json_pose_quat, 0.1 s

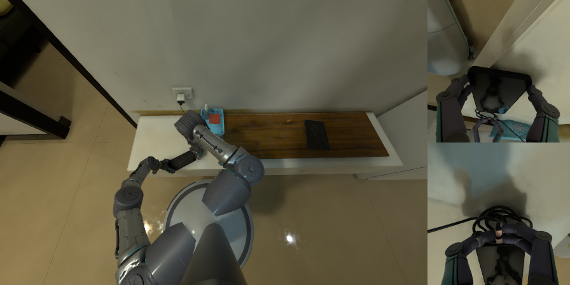R 304 -199 16, 0 0 -100, -96 27 0, 6, tips 0 -9 84, 8 9 85, -8 9 85. L 355 -31 14, -13 -41 -91, 98 -21 -4, 69, tips 0 41 96, 8 -41 97, -8 -37 97. Camera 22 -43 832, 29 -30 -91, -72 -69 0
{"right": {"position": [0.304, -0.199, 0.016], "rotation": [0.000, -0.602, 0.798, 0.001], "gripper": 0.006, "thumb": [0.000, -0.009, 0.084], "index": [0.008, 0.009, 0.085], "middle": [-0.008, 0.009, 0.085]}, "left": {"position": [0.355, -0.031, 0.014], "rotation": [0.120, 0.757, 0.616, -0.181], "gripper": 0.069, "thumb": [0.000, 0.041, 0.096], "index": [0.008, -0.041, 0.097], "middle": [-0.008, -0.037, 0.097]}}

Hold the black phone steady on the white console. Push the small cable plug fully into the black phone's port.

{"right": {"position": [0.306, -0.192, 0.017], "gripper": 0.000, "thumb": [0.000, 0.005, 0.072], "index": [0.008, -0.003, 0.078], "middle": [-0.008, -0.005, 0.077]}, "left": {"rotation": [0.121, 0.757, 0.616, -0.181], "gripper": 0.054, "thumb": [0.000, 0.006, 0.092], "index": [0.008, -0.008, 0.095], "middle": [-0.008, -0.014, 0.095]}}
